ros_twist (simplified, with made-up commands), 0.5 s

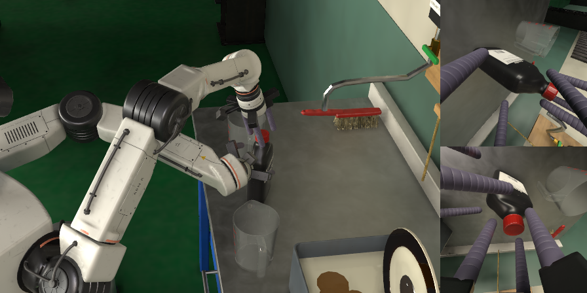R 789 -197 223, 28 -13 -95, -5 99 -15, 60. L 719 -205 150, 78 27 -56, 29 63 72, 116. Camera -372 -929 1233, 63 48 -61, 61 -79 1

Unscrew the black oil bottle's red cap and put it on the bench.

right_twist: {linear: {x: -0.005, y: 0.002, z: 0.034}, angular: {x: 0.10, y: 0.16, z: -0.10}}
right_gripper: {position: 0.060}
left_twist: {linear: {x: 0.097, y: 0.035, z: -0.077}, angular: {x: 0.00, y: 0.00, z: 0.00}}
left_gripper: {position: 0.116}
